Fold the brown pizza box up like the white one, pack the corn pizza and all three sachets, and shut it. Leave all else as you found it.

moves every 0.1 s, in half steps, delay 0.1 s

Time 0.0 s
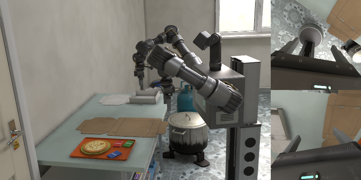C518 R501651747500600500507500400110e559561764 L537651639500600500493500600110e526566579

hold
B501500495
B504500481
R501500502 B508500463
B511499447
R502502506 L500500506 B513499437
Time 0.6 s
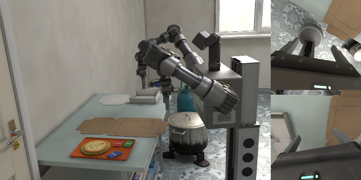C518 R507650754500600500500500400110e564561766 L536650644500600500500500600110e522566584

B515499432
B514499437
B512499446
B508500461
R499498496 B504500480
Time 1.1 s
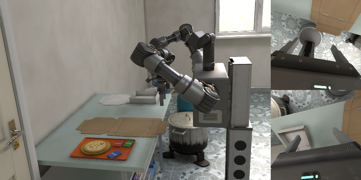C518 R529651776500600500479500402110e588561775 L533650662500600500521500598110e506566606

L500500497
R496498495 L500500494
R497498497
hold
hold
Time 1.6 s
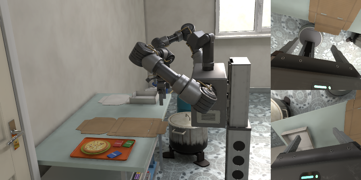C518 R531650776500600500477500403110e591561776 L533651663500600500523500597110e504566610

hold
hold
hold
R500494500 L500494500
R500482500e500482500 L500482500e500482500
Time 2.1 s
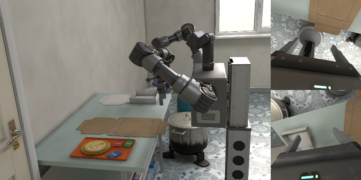C518 R531650777500600500477500403110e591561776 L533651663500600500523500597110e504566610

R500464500e500464500 L500464500e500464500
R502450499e500452500 L502450499e500452500
R502446499e500450497 L502446499e503450497
R500446500e502450496 L500446500e503450497
R500454500e500456500 L500456500e502456499
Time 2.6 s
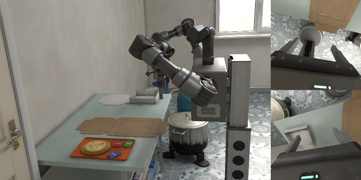C518 R531640777500600500477500403110e592553775 L533640664500600500523500597110e505557610

R500458500e500458500 L499458498e500458500
R500460500e498458501 L499460498e500458500
R500456500e498456501 L500456500e500456500
R499460498e498458501 L502460499e498458501
R499470498e497464505 L502470499e495466504
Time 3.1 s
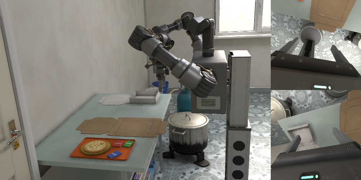C518 R531629777500600500477500403110e592541775 L533629664500600500523500597110e505546609

R500486500
hold
hold
hold
hold
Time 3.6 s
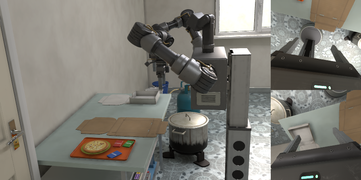C518 R531626777500600500477500403110e591537776 L533626664500600500523500597110e504542610

hold
L500498500
R504500505
R511502509498502501500
R519504518500504503500
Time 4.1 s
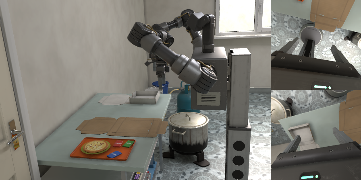C518 R531626777500600500477500403110e591537776 L533626663500600500523500597110e504542610

R527506525498506504500
R533510529498508504500e542512514
R539516533497510505500e548516516
R544524536494510505500e555526521
R550532533494510505500e559538526
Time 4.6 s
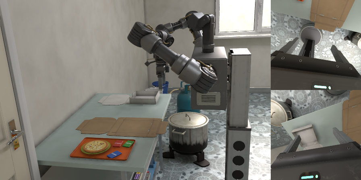C518 R539629784496600498470497405110e601540780 L533626663500600500523500597110e504542610

R553540531492510507500e563546527
R552550524490508506500
R550562515487506506500
R545574503487504506500
R539582490484500506500
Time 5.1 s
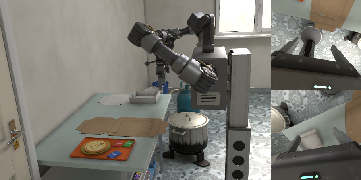C518 R552642790490599489464486408110e617553787 L533626663500600500523500597110e504542610

R529588475482496507500e538594525
R516594457481492506500e528604526
R503598439481488506500e514612525
R490596427481484506500e497610521
R476590415481478506500e476610518
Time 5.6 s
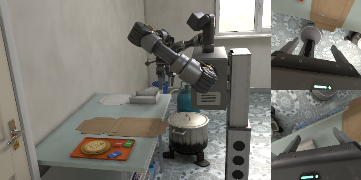C518 R557665781485595472471469409110e626578794 L533626664500600500523500597110e504542610

R465584401482470507500e456608514
R457574392485466507500e440600510
R452564386488462508500e425586504
R447550387492456509500e409572499
R450540387496452511500e400560494
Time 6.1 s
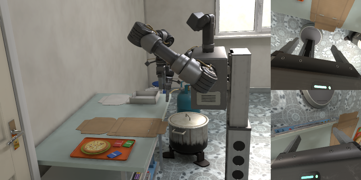C518 R546685754490589456500456410110e613604796 L533626664500600500523500597110e504541610

R455530393501450510500e392544488
R457522402505448509500e386526485
R461514415509448511500e381508479
R465508429512450511500e386492475
R470504444516450510500e387476471
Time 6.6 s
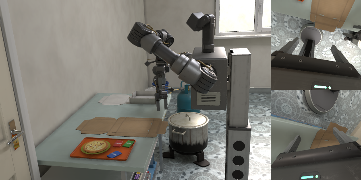C518 R536691731501590456539459417110e585614793 L533626663500600500523500597110e504542610

R473500460520450511500e390466465
R475496474522452510500e403458465
R477492488523456509500e412452462
R477490501526460509500e422446462
R478488508526464509500e428442459
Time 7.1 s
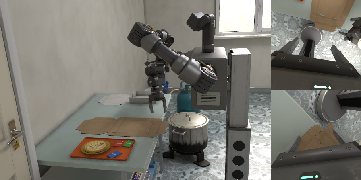C518 R529691722508597477576479439110e559606785 L533626663500600500523500597110e504542610

R479486516525468507500e439440463
R480484523524472506500e451444465
R481482524524474506500e458446467
R483482523521478506500e467454471
R486486520517484504500e474462473
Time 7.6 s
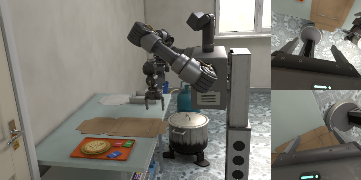C518 R523687727505600500591496458110e545591776 L533626663500600500523500597110e504541610

R487484519514488504500e480466477
R492490515511490501500
R495494510507494502500
R498498504503498500500
hold
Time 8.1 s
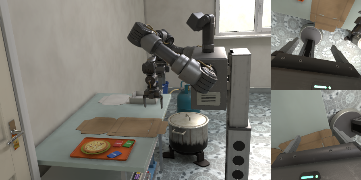C518 R521685731502599510594502467110e540584771 L533626663500600500523500597110e504542610

hold
R499498498
hold
R499500498500500500460 L499502498500492500460e502496499
R502504499500500500460 L492510497500470500460e505490493
R502506499500500500460 L485520492499442498460e499498493
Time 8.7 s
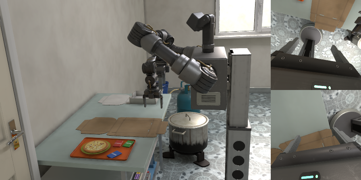C518 R521684731503599510594501466110e540584771 L533626663500600500522500598110e505541610

R502508499500500500460 L477532488497412500460
R499510498500500500460 L471540485497392500460
R499512498500500500463 L470544484498384501465
R499512498 L470544484497382503500e483520493
R502512499 L471542485497382503500e490514495
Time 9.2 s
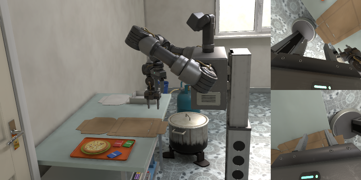C518 R521687731503599510594501466050e540586770 L527634661501600499448502585049e500547608

R503512500 L474542485495382504500e483524496
R502512499 L474544485495382504500e475542498
R499510498 L471546485495382504500e476542497
R499512498 L473546487497382505500e478540496
R500512500 L474546485497380508500e489522499
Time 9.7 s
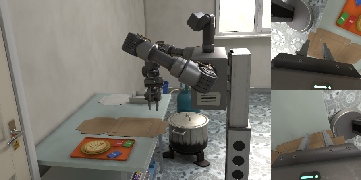C518 R521689730502599510594501466042e539588770 L521644657501600496400502510043e496554607

R502510499 L477544488497382508500e490518501
R503510500 L477544488497384508500e487528500
R500512500 L477546488497382508500e482544500
R497512500 L475550487498380510500e482550500
R499512498 L477548488498382510500e482548497
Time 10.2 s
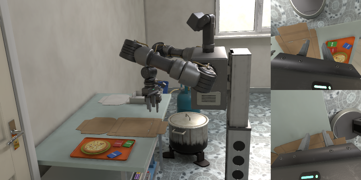C518 R521693730502599510594501466042e539591770 L514657654501600493451495413043e492562607

R502512499 L480548489498382510500e491528502
R503512500 L481548490498382513500e495524507
R500510500 L482548492498384513500e494536508
R500510500 L484550490498382513500e486550499
R499510498 L482550492500382513500e486552496
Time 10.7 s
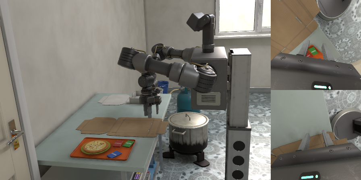C518 R521696730503599510594501466042e538593769 L509669651499600491540492409043e489572608

R500512500 L484552490500382513500e494542505
R500512500 L488552492500398513500e498530510
R500512500 L489550494501432510500e498528507
R500512500 L490552495501466504500
R500510500 L488552495
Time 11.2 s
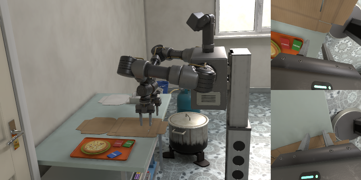C518 R521699730502599510594501466042e538595769 L505683649498599490599501485043e487582609

R500510500 L490552495500498500500e493554495
R502512499 L493552495e497552500
R502512499 L496550498
R500508500 L497546500
R501508502 L499542498
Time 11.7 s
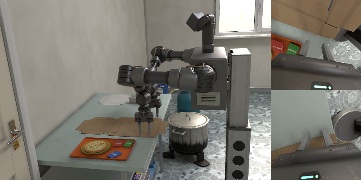C518 R521702730502599510594501466042e537597769 L503696648498599490600501490043e486594608

R500506500 L500528500
R500506500 L500518500
R500510500 L502514499
R500512500 L500512500
hold
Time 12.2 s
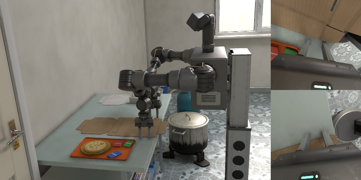C518 R521703730502599510594501467042e537599769 L503703648498599490599501490042e486599609

L499514498
hold
hold
R498506489 L502508511
R496502480500500500500 L504502520
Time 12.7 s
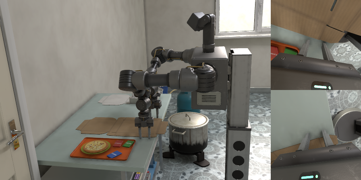C518 R521703730503599510594501467042e537599769 L503703648499600490599500490042e486599608

R494500478498502491500 L504500523498498491500
R496496490496504480500 L503496516496496480500
R496492493491506468500 L501492510495494467500
R496490493487506461500e476490473 L501490510494494460500
R495490491486506459500e471498467 L499490511496494459500
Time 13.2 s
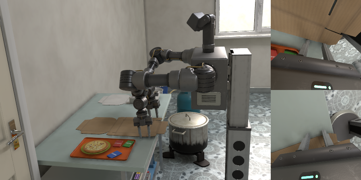C518 R521702728516598509593488465042e534598765 L503702650511598485599488491042e487600610

R495490491487500464500 L499490511497500460500
R492492488489482475500 L500494516499518472500
R491494484493464485500 L500496521500534484500
R490494477496468493500 L504494529502532493500
R490490467493480501500 L509490537507522496500
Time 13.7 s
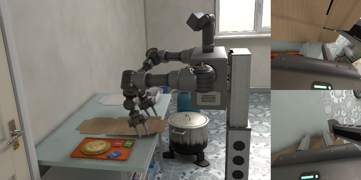C518 R520700728542591507589461476042e526598755 L502700650535591476591461484042e490601617

R489482462474492512500 L511482538530510498500e480476465
R490480461450498525500 L514480538555504500500
R491500453433504539500 L518498548579496506500
R490524448433510548500e622540622 L522520555583490513500
R490536445460514542500e581544573 L524530561557484520500
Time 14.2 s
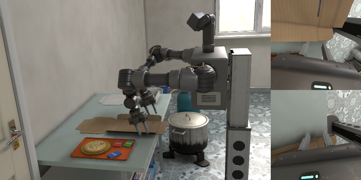C518 R519696726529595488595470488040e536596768 L502697653530595498591470470041e484598602

R493534461495518531500 L515528548518482524500
R490516461524512522500 L511512543486488530500
R493508461538510517500 L513510534468490530500
R492502457528536508500 L516512531472464516500
R490498455507570502500e464506465 L518520527486430499500e524526561
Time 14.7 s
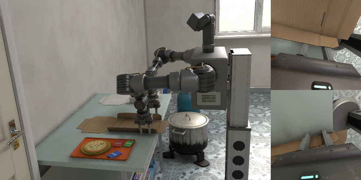C518 R519702719501600491597496475042e540601772 L504700661504599511598499481043e484601603

R492498457495598497500e486510483 L512528524495400491500e515540532
R489498462493612495500e490512488 L505522524498386491500
R487496469493616495500e493514492 L501504528498382491500
R485498473493612495500e493512492 L499498530501386492500
R486498481495588497500 L497498524500412494500
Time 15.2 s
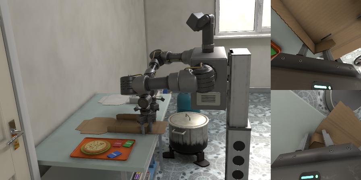C518 R517702712499600496547497412043e534603765 L506702667501600505580496560043e488607611

R487498485496560498500 L496498517502440496500e504524499
R491498489496542498500 L499498517503458497500e511568488
R496498493497510500505 L502498509502490499504e511574482
R505500496498458504500 L506500498501542502500e499508493
R513500502500412506500 L509500489504586505500e487442503
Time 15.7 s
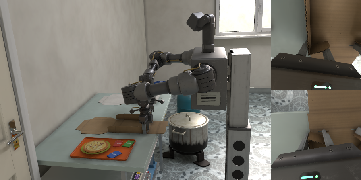C518 R514702710499600495498495400043e534604764 L506702670501600505541495591044e490620610

R515500511501390507500 L510500484502610506500e487436503
R513500518501384507500 L506500476502618506500e489456494
R510500523501382507500 L498498473502618506500
R508500533501392507500 L491498463501608504500
R508500549502408506500 L487500451500592506500e486486462
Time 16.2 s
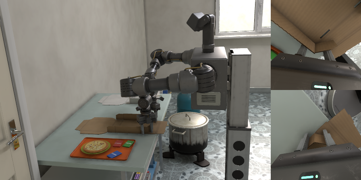C518 R518702714498600494576497436048e536602767 L507702665501600507597497525048e487608608

R510500557503436503500 L485500446501564504500
R512500556501468502500 L487500445500532503500
R491498545500490500486 L473498460498510501486
R459496535e501486502 L449496486
R424494526 L421494510
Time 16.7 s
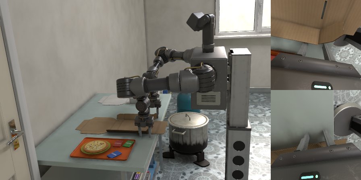C518 R519702726499600494598500478048e545600776 L502702653501600506597500478048e483606598

R402494524 L401494520
R391496523 L389494522
R388496523 L386494524
R391496523e451498447 L390496526e511490538
R391498523e448502440 L392498528
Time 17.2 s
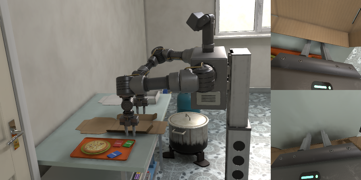C518 R495701733499600494598500478034e537598768 L478701657502600505597500478034e483603599

R402500518e449506438 L403500526
R424500513 L423502521
R449500499501504502500 L454502524501496502500
R475504477501510502500 L486502533501490502500
R487506461500510500500 L507504542500490500500
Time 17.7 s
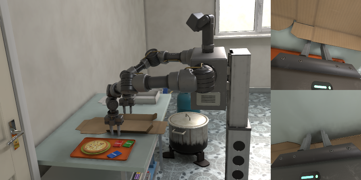C518 R473701737499600494597500478034e526599754 L457701663502600506598499478034e488605613

R490508455 L512506545
R490514455498498501500 L512514545500502500500
R491522463500492500500 L510522539500508500500
R492526472501470502500 L506526532500530503500
R492528478501436504500 L502526527500564506500
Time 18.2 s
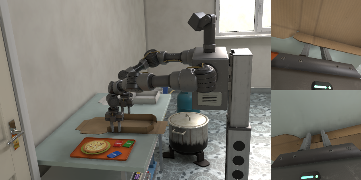C518 R471699728499600493597500475034e522600749 L458699671502600507598499481033e494607624

R491526474501406507500 L503522524501594507500
R491508471502390509500e490490479 L507506526501610507500e515494524
R497502469501382510500e493496482 L512502526501618507500e520500523
R501500470499378508500e496500493 L515500527504620507500e513504521
R505502472498380507500e499500498 L518500524504620507500e507500508
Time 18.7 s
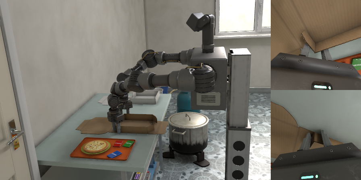C518 R469702724499600495587503550035e520599744 L458702676501600505557503418035e498607630

R506500474498384507500e500496500 L519500518502616506500e505498503
R510502481499388508500e504496507 L519502510502612506500e497498497
R513502491499388508500e507498515 L517502501502610506500e491496484
R514502501498394507500e509498519 L512502492502606506500e485496476
R513502502500398506500e510502518 L511502491504602505500e481494472
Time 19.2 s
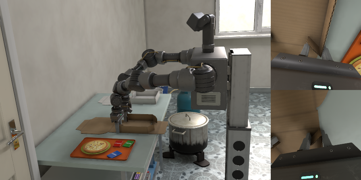C518 R471702721499600495504505600035e520598744 L462702678501600505461505408035e498606630

R508502503500412506500e506500513 L509502492503588503500e486494478
R506502500498434504500e505500509 L506502495503566503500e488496486
R503502500501474502540 L505502496498524501540e499502498
R503500500509524498540 L503500497493476501540
R504498502509562495540 L505498496489438499540
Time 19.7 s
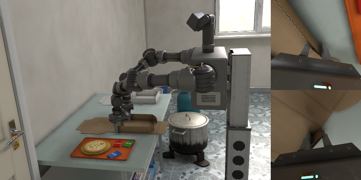C518 R473702723498600495446503584035e521597747 L463702675501600505415503447035e495605626

R506496500506580498540 L506496498493420498540
R507496499502578499537 L509496498497422500539
R512496495500564500500 L511496498498436501500
R510496496500540500500 L510496496500458500500
R507498499500518500500 L506498498500482500500
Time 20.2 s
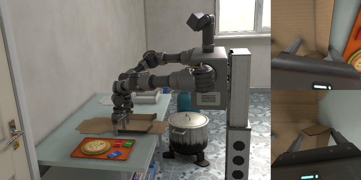C518 R475701723500600500502500600096e522601747 L464701675500600500458500409096e497608628

L503500497
L502500499500500500500
L500500500
hold
R504498499503500500500 L506500498
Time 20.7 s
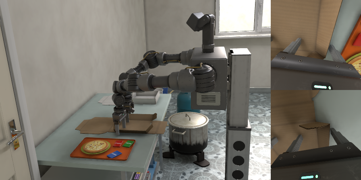C518 R476701723500600500510500600096e522601748 L465701675500600500466500406096e496608627

R524496495507508499500 L529496494501500502500
R545494490514514498500 L559492486503498503500
R542500490511516498500 L594484477504498505500
R522510494504514499500 L615478471505498506500
R507520502500510500500 L633476470508498506500e474484446
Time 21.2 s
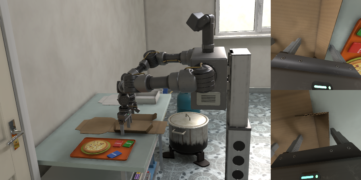C518 R482700721501600507517493598096e523600749 L475700672498600501467501406096e490607617

R504526507 L640480469508498506500e485472471
R502524509 L644484465507496505500e498464504
L647488465505496503500e511464531
L644494465505498503500e523472554
L640504466504498505500e534498573
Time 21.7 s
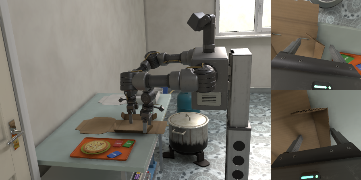C518 R483702721500600504521496598096e524602751 L507694665491599508469505405096e487600612

L619534463504498505500e537534571
L586560468504498505500
L545574472503498503500
L507566481503498503500
L479544494
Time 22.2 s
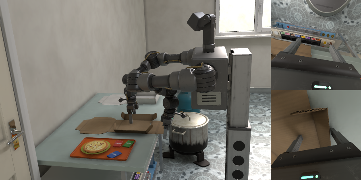C518 R483702721500600503521497598096e524603751 L536701656486598513471509405096e495609626

L469522503
L472492508
L484472506
L484454506507502499500
L477448507514506498500
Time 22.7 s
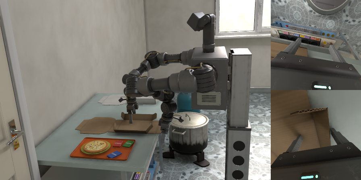C518 R483702721500600503521497598096e524603751 L532706655485598514471509405096e493612621

L464446513526514493500
L453452516538520489500e441518331
L436462521545526485500e452544282
L420476524544530486500e479560283
L406486529535534491500e498540335
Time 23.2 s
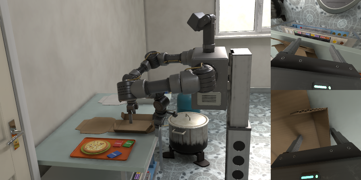C518 R483702721500600503522497598096e524603751 L524694658496592538459534415096e483611592

L403494528522534494500e504516407
R515520503507526496500 L424498534511526498500e501498470
R532520494506568495500 L460500542e499498517
R541522486506596495500 L487498549e497494542
R540522479506600495500 L495494549496496498500e496492551
